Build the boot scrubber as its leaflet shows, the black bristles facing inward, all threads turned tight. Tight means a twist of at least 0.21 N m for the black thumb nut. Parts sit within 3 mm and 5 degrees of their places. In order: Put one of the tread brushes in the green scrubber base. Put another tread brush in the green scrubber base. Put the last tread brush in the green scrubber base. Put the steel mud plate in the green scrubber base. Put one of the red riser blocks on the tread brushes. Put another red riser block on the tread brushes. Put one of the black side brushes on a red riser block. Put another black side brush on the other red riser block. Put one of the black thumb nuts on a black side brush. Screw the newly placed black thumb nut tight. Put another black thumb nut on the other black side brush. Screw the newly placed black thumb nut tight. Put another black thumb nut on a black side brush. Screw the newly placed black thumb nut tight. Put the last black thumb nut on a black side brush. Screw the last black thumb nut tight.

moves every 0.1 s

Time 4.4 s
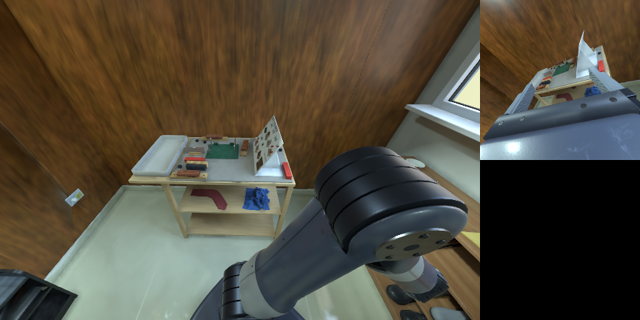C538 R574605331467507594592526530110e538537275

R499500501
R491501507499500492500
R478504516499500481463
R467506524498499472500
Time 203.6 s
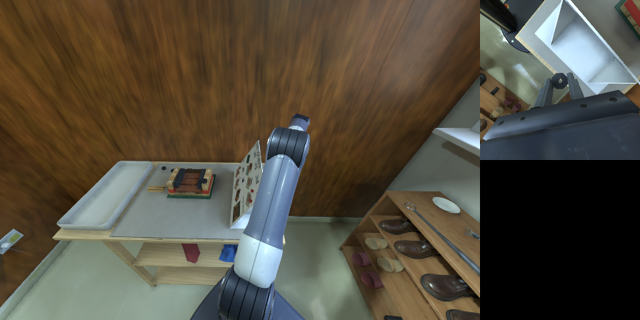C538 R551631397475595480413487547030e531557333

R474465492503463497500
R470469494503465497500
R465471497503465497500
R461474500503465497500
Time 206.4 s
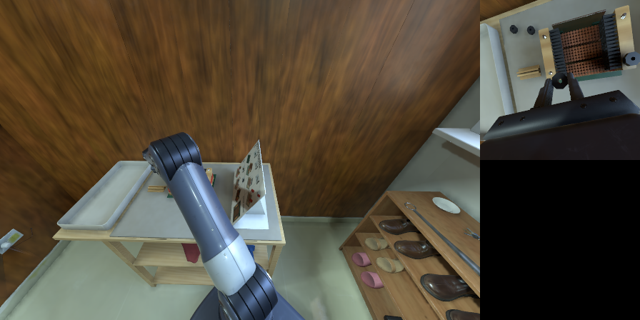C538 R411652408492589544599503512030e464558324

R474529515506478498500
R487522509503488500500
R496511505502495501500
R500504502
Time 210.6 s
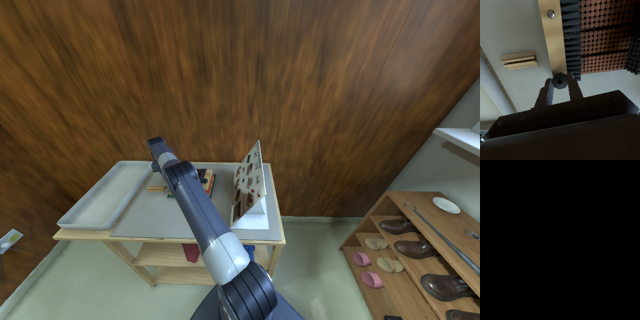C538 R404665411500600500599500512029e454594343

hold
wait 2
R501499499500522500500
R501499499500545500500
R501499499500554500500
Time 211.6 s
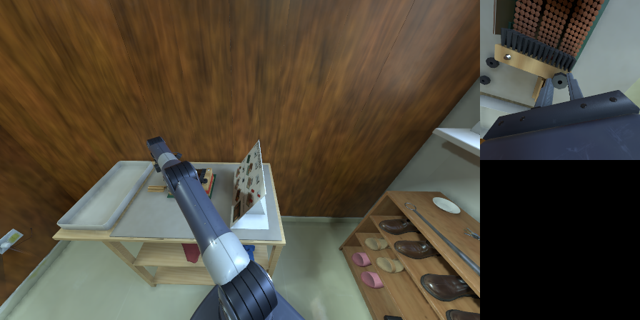C538 R404665411501600500553500415029e454594343

R501499499500554501500
R501499499500555501500
R501499499500555501500
R501499499500555501500
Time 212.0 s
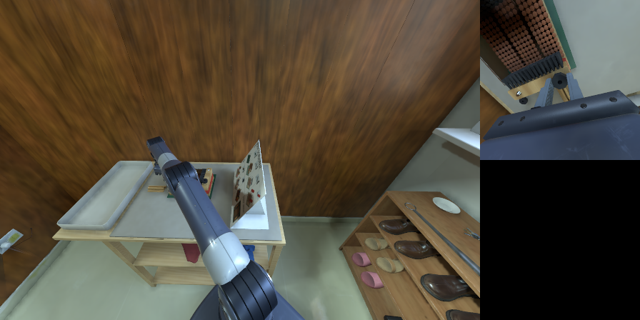C538 R404665411501600500474500403029e454595343

R501499499500553501500
R501499499500553501500
R501499499500554501500
R501499499500554501500
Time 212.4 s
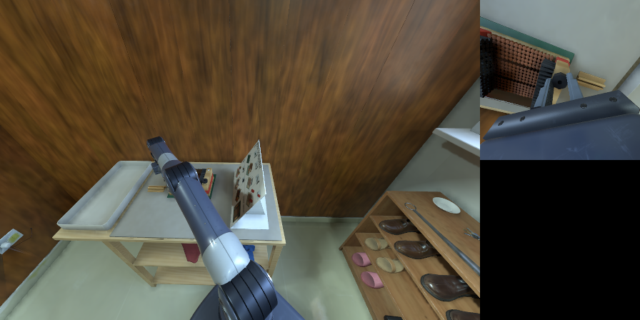C538 R404665411501600500418501443029e454595344

R501499499500554501500
R501499499500554501500
R501499499501554501500
R501499499501553501500
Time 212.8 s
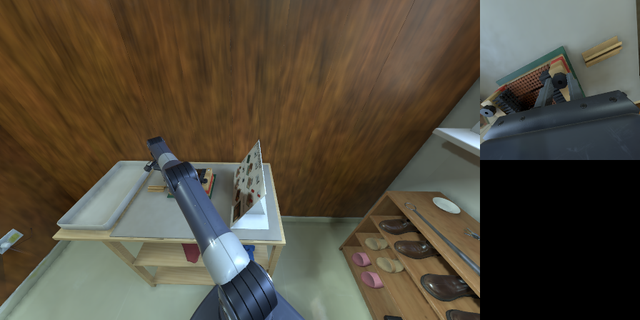C538 R404665411501600499402501521029e454595344

R501499499500554501500
R501499499500555501500
R501499499500553501500
R501499499500554501500
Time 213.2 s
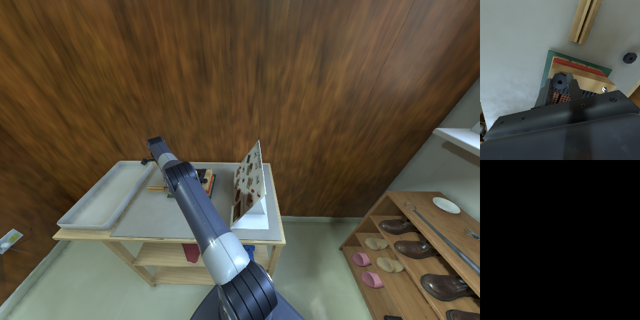C538 R404665411501600499457501590029e454595344

R501499499501554501500
R501499499501554501500
R501499499500553501500
R501499499500541501500
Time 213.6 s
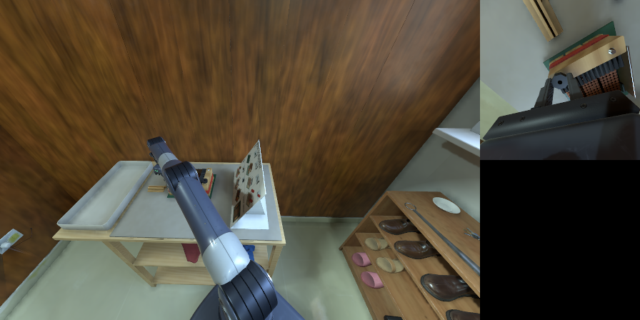C538 R404665411501600499535500594029e454594344

R501499499500523500513
R501499499500492500500
R501499499501461500500
R501499499501447500500
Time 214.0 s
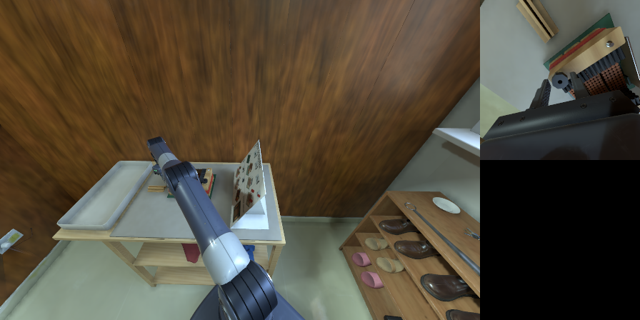C538 R404665411501600500528500596042e454594344

R501500499500443500500
R501499500500444500500
R501499500500445500500
R501499499500445500500
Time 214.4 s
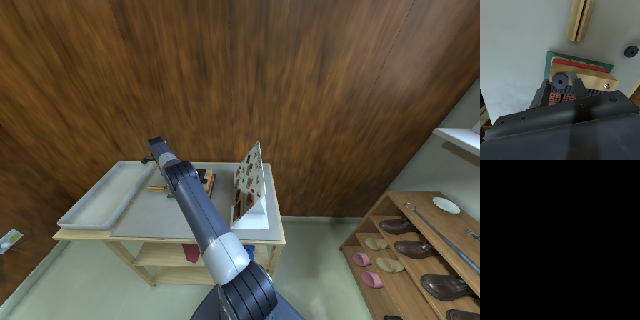C538 R404665411500600500446500584042e454594343

R501500499500445500500
R501499499500444500500
R500499500500445499500
R500499500500445499500
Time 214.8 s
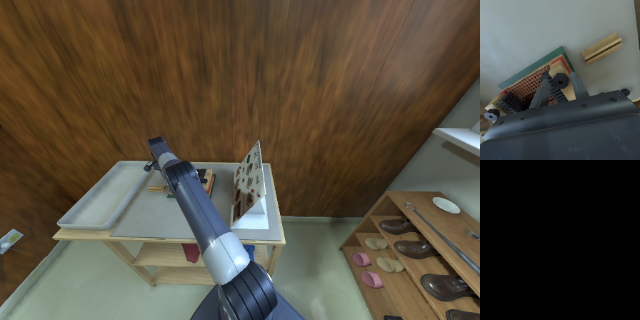C538 R404665411500600500404500527042e454594344

R501500499500445500500
R501499499500445500500
R501498499501445500500
R501499499500444500500
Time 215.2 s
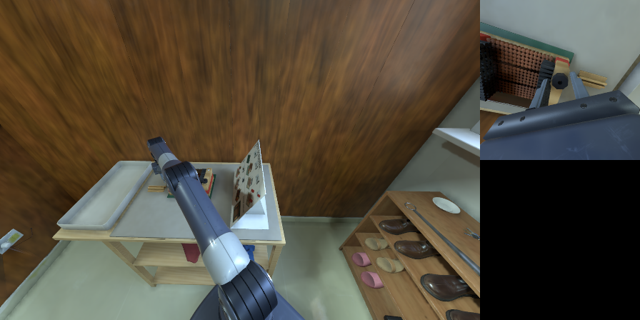C538 R404665411500600500421500439042e454594343

R501499499500444500500
R501500499500445500500
R501499499501445500500
R501499500501444499500
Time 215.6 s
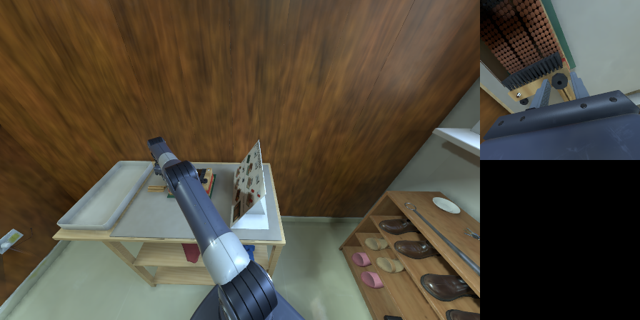C538 R404665411500600500492500400042e454593343

R501499500500444499500
R501500499500445500500
R501499499500444500500
R501498499501444500500
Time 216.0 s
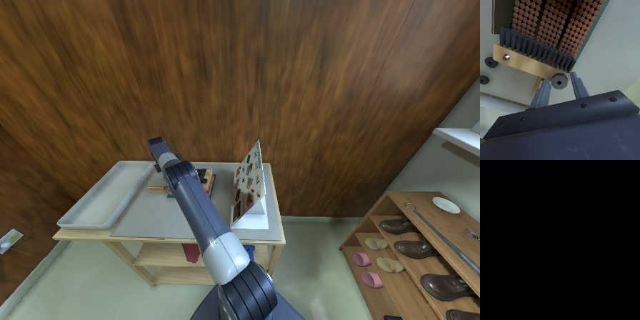C538 R404665411500600500570499428042e454594344

R500500499501445500500
R501499499500444500500
R501499500500447499500
R501499500500458500500
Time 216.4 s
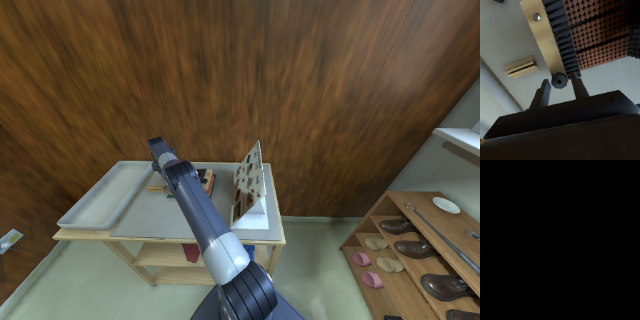C538 R404665411501600500600499502042e454594344

R500499499500472500500
R501499499500486500500
hold
hold
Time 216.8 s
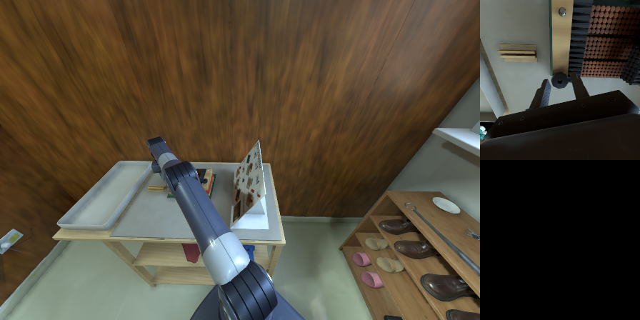C538 R404665411500600499596500528042e454594344

R501499500501500500460
R501499500501500500460
R501499499500500500461
hold
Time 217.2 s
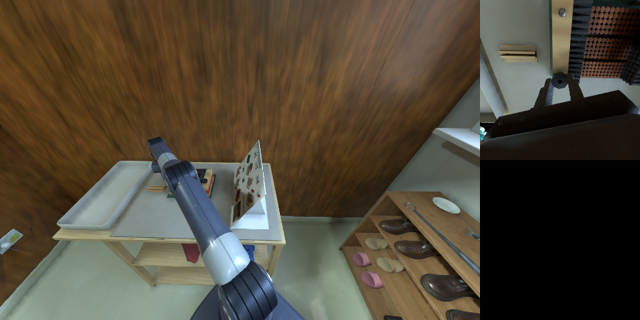C538 R404665411501600500596499529029e454594343

hold
hold
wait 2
R501500500500523500500
R501500500500547501500
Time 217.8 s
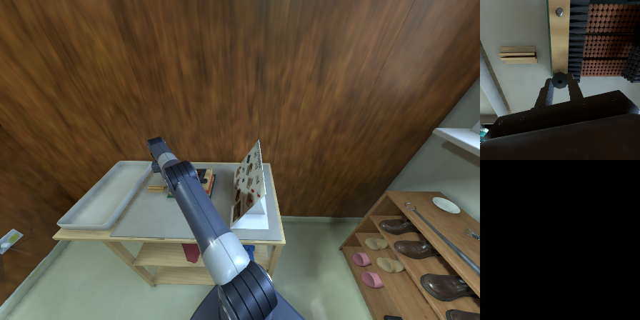C538 R404665411501600500599499516029e454594344

R501500500500555501500
R501500500500556501500
R501500500500557501500
R502500499500556501500
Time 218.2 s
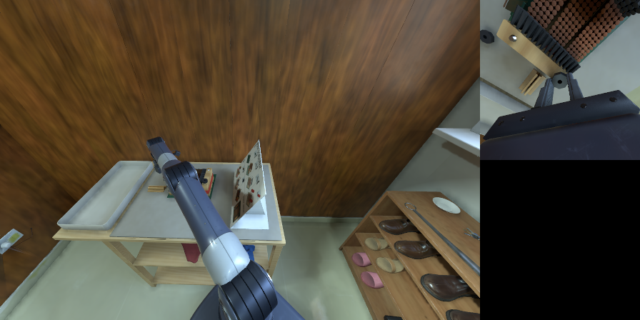C538 R404665411501600500578499437029e454594343

R502500499500556501500
R502500499500555501500
R502500499500555501500
R502500499500557501500
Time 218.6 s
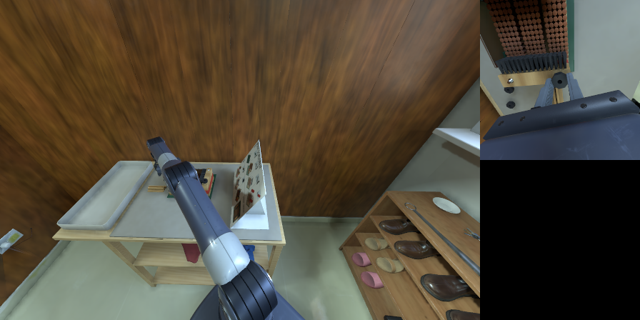C538 R404665411501600500506500400029e454594343

R502500499500556501500
R502500499500556501500
R502500499500557501500
R502500498499557501500
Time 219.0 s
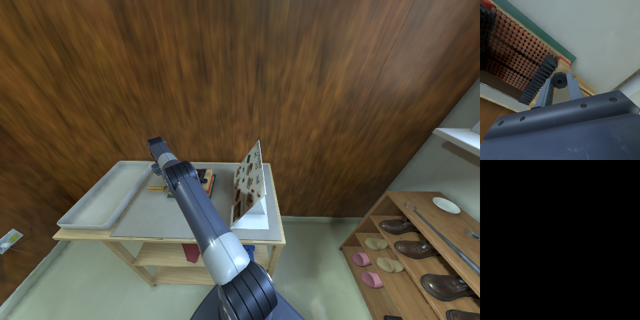C538 R404665412500600500429501429029e454594343

R502500498499555501500
R502500498499556501500
R502500498499557501500
R502500498499557501500
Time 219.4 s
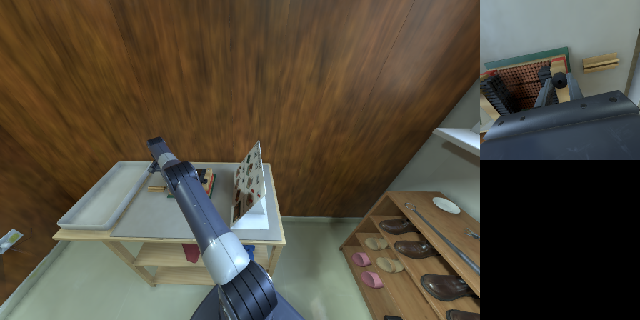C538 R404665412501600500400501504029e454594343

R501500498499556501500
R501500498499555501500
R501500498500557501500
R501500498500556502500
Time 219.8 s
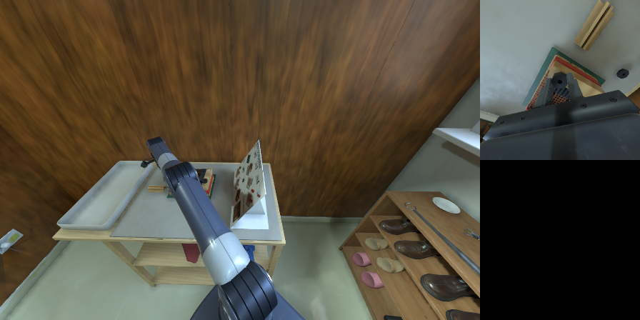C538 R405665412501600500437501577029e454595344

R501500498500556502500
R501500498500556501500
R501500499500556501500
R500500499500553501500
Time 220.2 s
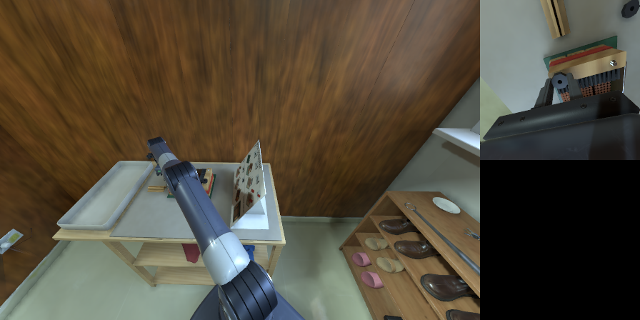C538 R405665411501600500514500599029e454594344

R500500499500543501500
R500500499500524501513
R501500499500491500500
R501500499500460500500
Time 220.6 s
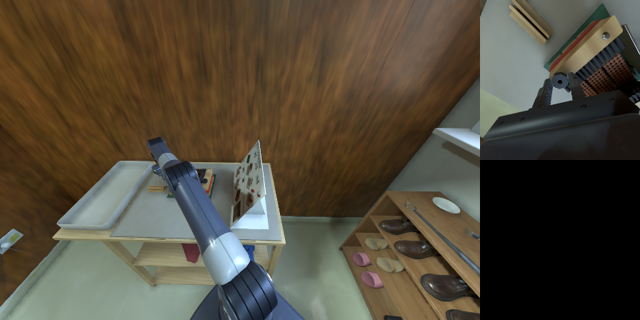C538 R405666411501600500545500589038e454594344

R500499500500446500500
R500498500500445500500
R501499499500444500500
R501499499500445500500
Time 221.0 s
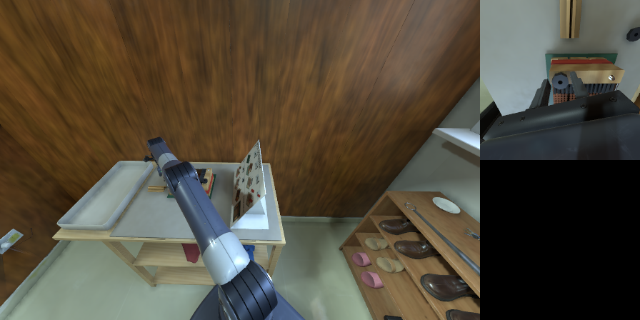C538 R404665411501600500466501594042e454594344

R501499499500445500500
R501499500500444500500
R501499500500444500500
R501499499500445500500
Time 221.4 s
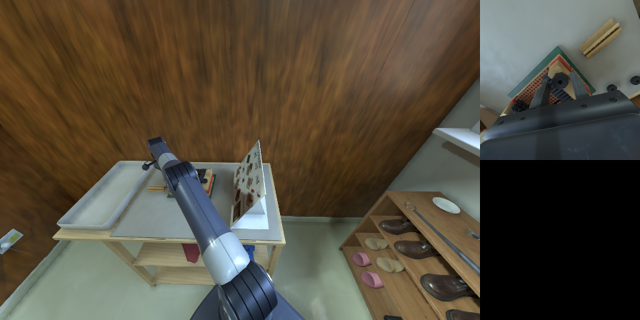C538 R404665412501600500411501547042e454594344

R501499499500445500500
R501499499500445500500
R501500499500445500500
R501499499501444500500
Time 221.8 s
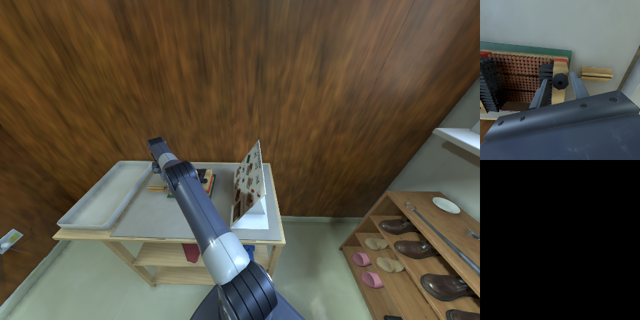C538 R404665411500600499410500456042e454594344

R501499500501444500500
R500499500500444499500
R500500499500445499500
R501499499500444500500
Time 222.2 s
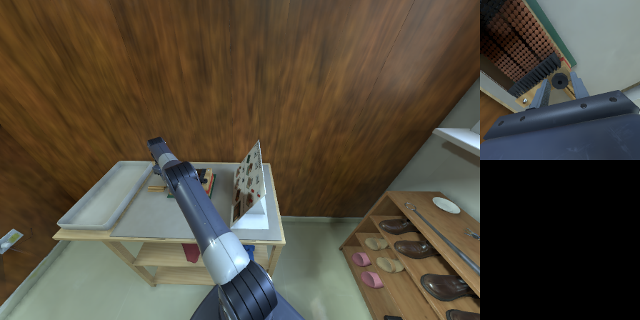C538 R404666411501600500473500404042e454594344

R501498499500445500500
R501499500500445500500
R501500499501445500500
R501499499501445500500
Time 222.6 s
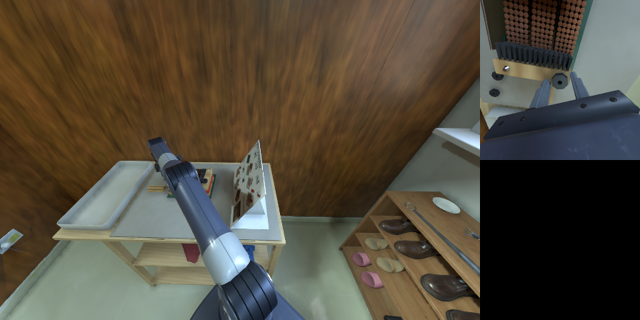C538 R404666411500600500553500415042e454594343

R501498499500444500500
R501500500500444499500
R501500500501445500500
R500499499500448500500
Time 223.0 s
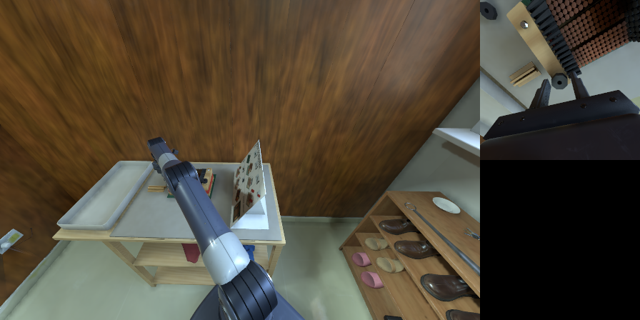C538 R404666411500600500598500482042e454594343

R501498499500458500500
R501500499500471500500
R501499499500485500500
hold
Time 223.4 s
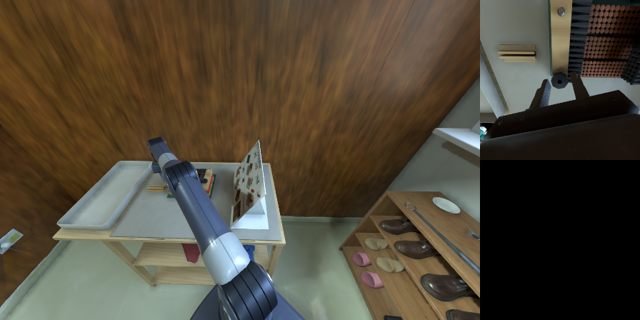C538 R404665411500600499596500527042e454594344

hold
R501499500501500500460
R501499500501500500460
R501499499500500500464
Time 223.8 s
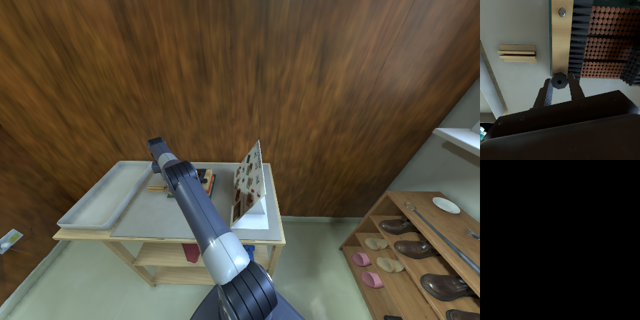C538 R404665411501600500596499529032e454594343

hold
hold
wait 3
R501499500500523500500
R501499500500547501500
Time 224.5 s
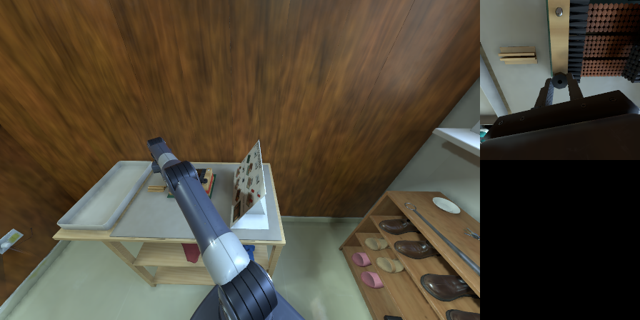C538 R404665411501600500599499515029e454594344

R501499500500554501500
R501499500500555501500
R501499499500557501500
R502499499500555501500
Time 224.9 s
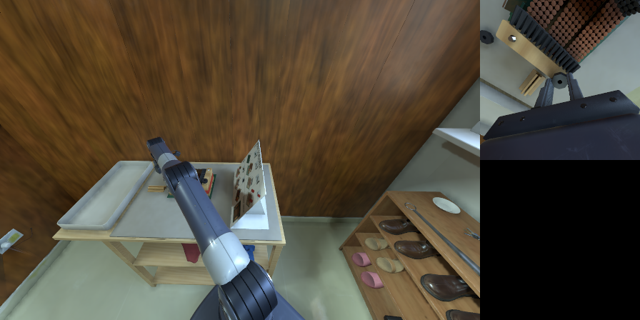C538 R404665411501600500577499437029e454594343

R502499499500555501500
R502499499500556501500
R502499499500555501500
R502499499500555501500
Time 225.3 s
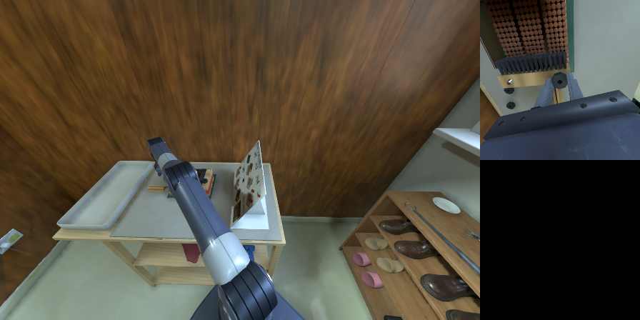C538 R404665411501600500505500400029e454594343

R502499499500555501500
R502499499500555501500
R502499499500556501500
R502499498500555500500
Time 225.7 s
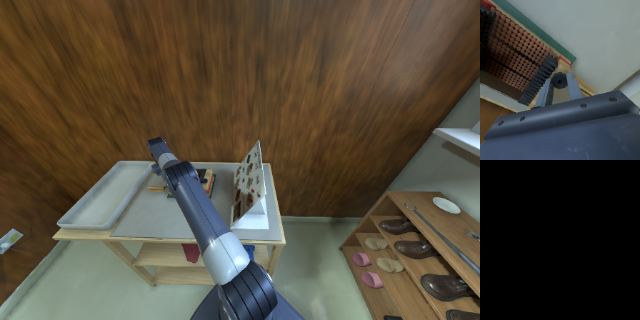C538 R404666412500600500430500429029e454594343

R502499498499556500500
R502499498499556501500
R502499498500556501500
R502499498500556501500
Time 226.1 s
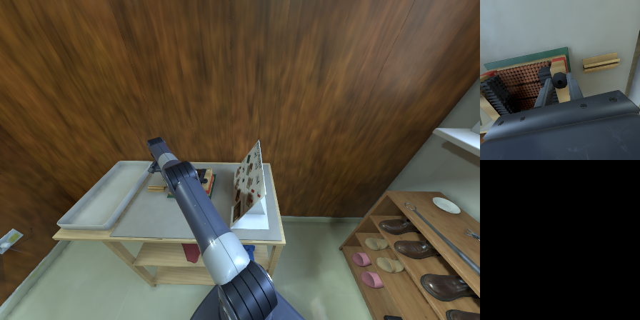C538 R404666412501600500400501494029e454594343

R501499498499556501500
R501499498499557501500
R501499498500556501500
R501499498500556501500
